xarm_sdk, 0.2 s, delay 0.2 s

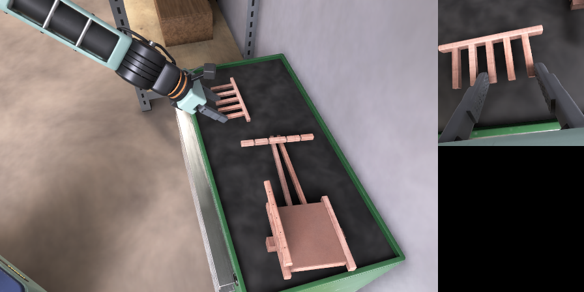R 652 -291 21, 49 -48 -73, -70 -71 0, 58. Camera 202 -554 584, 51 30 -81, 51 -86 -1
arm.set_servo_cartesian([652.4, -290.7, 21.3, 180.0, -43.0, -44.5])
arm.set_gripper_position(615)

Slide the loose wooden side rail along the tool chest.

arm.set_servo_cartesian([619.6, -282.1, 10.3, 179.9, -43.1, -44.3])
arm.set_gripper_position(530)
